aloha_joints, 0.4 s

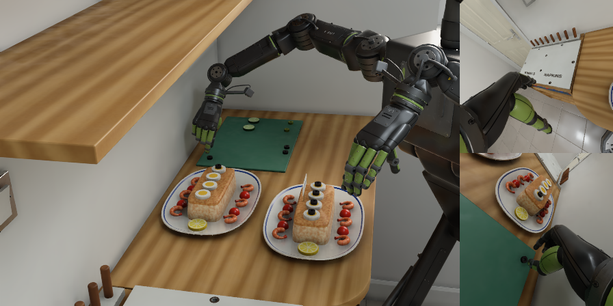R joints 63 96 -93 72 146 -51 -100, 337 -616 56, 11 -12 -99, 71 71 -1, 14, tips 15 27 124, 16 66 126, 7 44 74, -10 41 66, -22 39 60. L joints 96 52 -67 125 74 -99 68, 430 177 317, 0 0 -100, -100 0 0, 96, tips 15 12 123, 21 -106 124, 4 -106 125, -13 -107 122, -28 -104 102. Torso joints 437. Base. Camera 1171 916 858, -46 -78 -43, -85 52 -4
[1.682, 0.903, -1.172, 2.183, 1.287, -1.724, 1.194, 1.00, 0.015, 0.012, 0.123, 0.021, -0.106, 0.124, 0.004, -0.106, 0.125, -0.013, -0.107, 0.122, -0.028, -0.104, 0.102, 1.106, 1.681, -1.622, 1.255, 2.547, -0.891, -1.745, 0.14, 0.015, 0.027, 0.124, 0.016, 0.066, 0.126, 0.007, 0.044, 0.074, -0.010, 0.041, 0.066, -0.022, 0.039, 0.060, 0.437, 0.000, 0.000, 0.000]

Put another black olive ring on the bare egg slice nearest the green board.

[1.682, 0.904, -1.171, 2.183, 1.287, -1.724, 1.194, 1.00, 0.015, 0.012, 0.123, 0.021, -0.106, 0.124, 0.004, -0.106, 0.125, -0.013, -0.107, 0.122, -0.028, -0.104, 0.102, 1.094, 1.663, -1.657, 1.201, 2.608, -0.897, -1.817, 0.18, 0.015, 0.025, 0.124, 0.015, 0.069, 0.125, 0.007, 0.044, 0.074, -0.010, 0.041, 0.065, -0.021, 0.039, 0.060, 0.437, 0.000, 0.000, 0.000]
